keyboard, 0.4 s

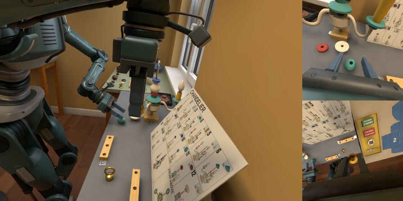R -10 139 270, -1 100 0, -6 0 -100, 29. L -97 423 715, 83 55 2, 2 0 -100, 56. Base. Camera 483, 5 42 91, 99 -12 0

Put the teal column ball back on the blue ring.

R> x29 L> f31
